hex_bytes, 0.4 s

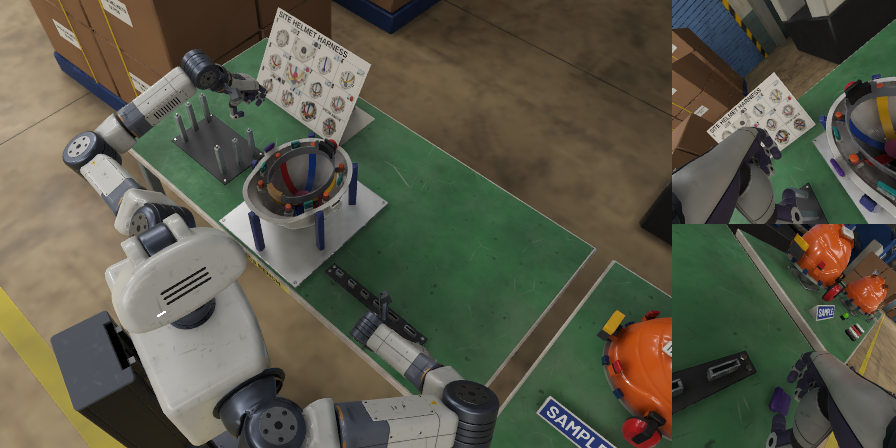R 179 1337 487, 0 100 0, 98 0 -22, 28, tips 16 17 107, 16 77 107, 6 44 74, -10 40 66, -22 39 60. L -233 1062 1091, 0 100 0, -71 0 -70, 27, tips 16 -18 106, 16 -76 108, 6 -44 74, -10 -40 66, -22 -39 60. Base. Camera 2113, 0 83 56, 100 0 0

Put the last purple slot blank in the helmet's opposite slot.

81280B895800800800B618008008008008008008008008008008008008008008007FF7FE8047FF7F97FDB8F800800800800800800800800800800800800800800800800800800
